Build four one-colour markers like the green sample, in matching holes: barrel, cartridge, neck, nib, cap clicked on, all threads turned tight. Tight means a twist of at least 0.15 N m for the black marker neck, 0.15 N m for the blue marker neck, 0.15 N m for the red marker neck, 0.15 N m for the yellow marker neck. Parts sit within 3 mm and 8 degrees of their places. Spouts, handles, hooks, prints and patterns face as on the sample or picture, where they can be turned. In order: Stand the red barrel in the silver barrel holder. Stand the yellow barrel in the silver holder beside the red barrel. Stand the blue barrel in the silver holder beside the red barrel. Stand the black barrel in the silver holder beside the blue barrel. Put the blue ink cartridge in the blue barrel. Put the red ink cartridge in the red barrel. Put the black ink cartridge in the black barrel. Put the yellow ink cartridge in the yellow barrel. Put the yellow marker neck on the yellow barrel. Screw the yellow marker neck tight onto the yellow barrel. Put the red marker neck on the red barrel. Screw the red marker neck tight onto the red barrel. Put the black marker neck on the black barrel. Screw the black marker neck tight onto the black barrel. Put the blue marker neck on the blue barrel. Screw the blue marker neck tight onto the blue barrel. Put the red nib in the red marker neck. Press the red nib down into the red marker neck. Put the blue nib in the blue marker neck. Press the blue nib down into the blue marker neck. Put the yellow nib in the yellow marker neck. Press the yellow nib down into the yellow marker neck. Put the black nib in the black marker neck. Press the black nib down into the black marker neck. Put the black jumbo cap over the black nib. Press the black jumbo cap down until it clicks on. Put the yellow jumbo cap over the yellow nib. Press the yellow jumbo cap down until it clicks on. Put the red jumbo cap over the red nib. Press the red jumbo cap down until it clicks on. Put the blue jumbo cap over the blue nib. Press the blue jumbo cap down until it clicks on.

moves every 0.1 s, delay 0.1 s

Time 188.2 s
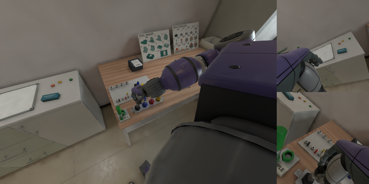C550 R500618333500600500446500584016t516529624i524561625m507560625r490543556e580538327 L384533255500600500570500429096t515512623i521394624m504394625r487393622e391532180 E455550

R499500500501547500500t502528489i497487495m499487494
R500501500500548499500t503531487i497485494m498485493e452517516
R500500500500548499500
R500500500500547499500
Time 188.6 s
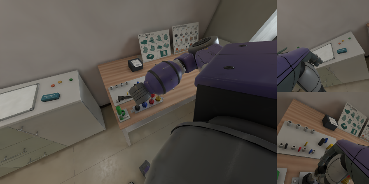C550 R500619333500600500513500599016t515530624i523561625m506560625r490543556e562544335 L383533256500600500570500429096t515512623i521394624m504394625r487393622e391532180 E455550

R500500499500548499500t504529488e468514503
R500500499500542499500
R499500500500531499500
R500500500500519500500
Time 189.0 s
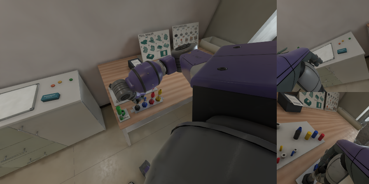C550 R500619333500600500573500568015t515530624i523561625m504560625r490543556e548551337 L383533256500600500570500429096t515512623i521394624m504394625r487393622e391532180 E455550

R500500500500509500500t503526490i498487495m501487494
Rt502523491i498488495m501488494r500501499
Rt502520493i499490496m501490495
hold
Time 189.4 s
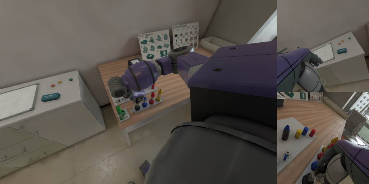C550 R500619333501600500585499553016t515530624i523561625m505560625r490543556e546552337 L383533256500600500570500429096t515512623i521394624m504394625r487393622e391532180 E455550

Rt502521493
R500500500
Rt501515496i498493498m500492497
R500500500500498500500t500504499i499498499m500498499
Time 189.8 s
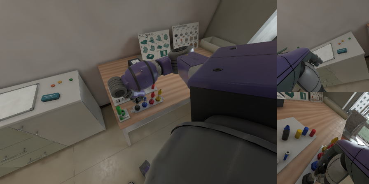C550 R500619333501600500584499554016t515530624i524561625m506560625r490544555e546552337 L383533256500600500570500429096t515512623i521394624m504394625r487393622e391532180 E455550

R500500500500497501500t500499500i500501500m500501500
R500500500500495501500i501502500m500502500
R500500500500488500500t500499500i500502500m500502500
R500500500500471500500t500498500i500502500m500502500e511490502
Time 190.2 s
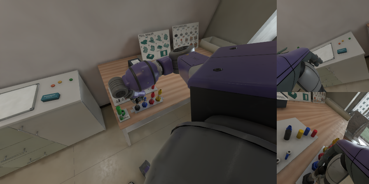C550 R500619333500600500583500556019t515528624i524562625m506562625r490544555e547552337 L383533256500600500570500429096t515512623i521394624m504394625r487393622e391532180 E455550

R500500500500455500500t500495500i500505500m500507500r500499502
R500500500500449500500i500505500r500499505
R501499500500447500500t500498500r500499506
R501500500500448500500r500499505e546480489
